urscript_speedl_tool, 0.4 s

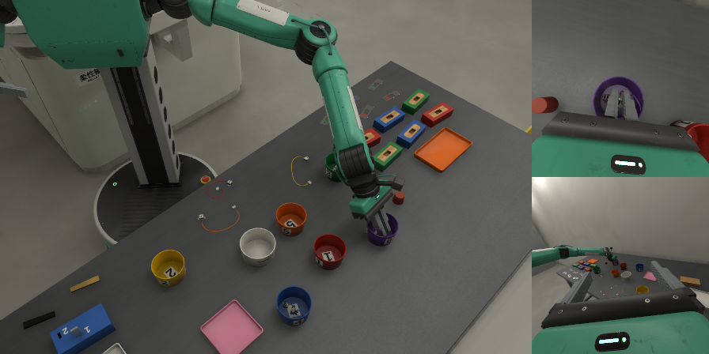R -532 596 685, 98 7 -18, -18 -1 -98, 110. L 289 975 645, 41 83 -38, -69 1 -73, 9. Camera 1010, -1 76 65, 100 1 0

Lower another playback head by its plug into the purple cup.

speedl(in_tool([0.000, 0.000, 0.000, 0.00, 0.00, 0.00]), a=5) # right
rq_move(0) # right
speedl(in_tool([0.000, 0.000, 0.000, 0.00, 0.00, 0.00]), a=5) # left
rq_move(255) # left
